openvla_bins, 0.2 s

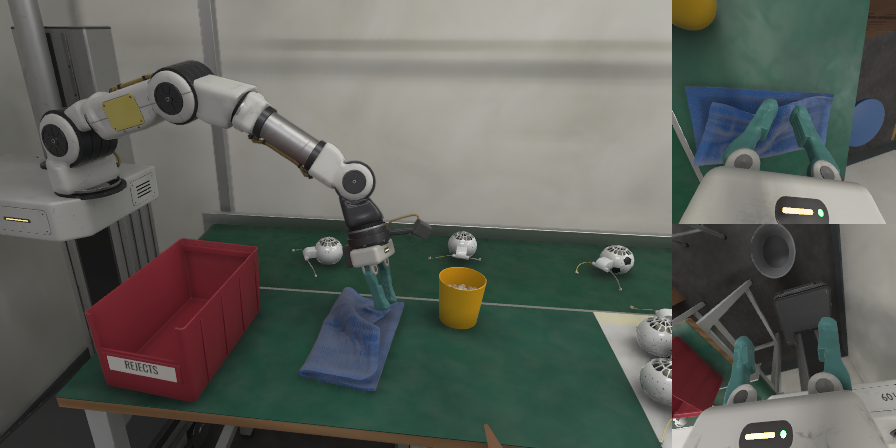R -678 56 645, 0 92 40, -97 -10 22, 72. L 78 120 740, 25 97 7, -45 17 -88, 15. Camera 490, 0 -92 -40

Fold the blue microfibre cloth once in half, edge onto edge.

128 128 128 128 128 128 255 131 125 146 134 156 135 53
